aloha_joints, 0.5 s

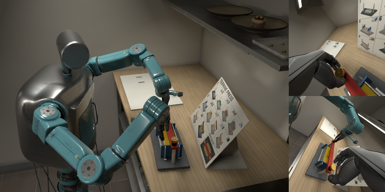R joints 81 40 -40 93 97 -91 -35, 517 -172 238, 13 7 -99, 12 99 8, 40, tips 15 19 124, 24 74 125, 6 74 125. L joints 116 11 -106 82 95 -115 156, 507 135 161, 0 1 -100, 3 -100 -1, 36, tips 15 -21 124, 24 -72 125, 6 -72 125. Torso joints 288. Base. Camera 545 -1025 893, -11 86 -50, 99 12 0
[2.027, 0.195, -1.858, 1.430, 1.659, -2.005, 2.730, 0.37, 0.015, -0.021, 0.124, 0.024, -0.072, 0.125, 0.006, -0.072, 0.125, 1.411, 0.691, -0.693, 1.621, 1.687, -1.590, -0.617, 0.42, 0.015, 0.019, 0.124, 0.024, 0.074, 0.125, 0.006, 0.074, 0.125, 0.288, 0.000, 0.000, 0.000]

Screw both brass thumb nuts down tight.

[2.027, 0.196, -1.858, 1.430, 1.659, -2.005, 2.729, 0.37, 0.015, -0.022, 0.124, 0.024, -0.071, 0.125, 0.006, -0.072, 0.125, 1.543, 0.431, -0.816, 1.213, 1.695, -1.775, -0.989, 0.42, 0.015, 0.019, 0.125, 0.023, 0.073, 0.125, 0.006, 0.075, 0.125, 0.288, 0.000, 0.000, 0.000]
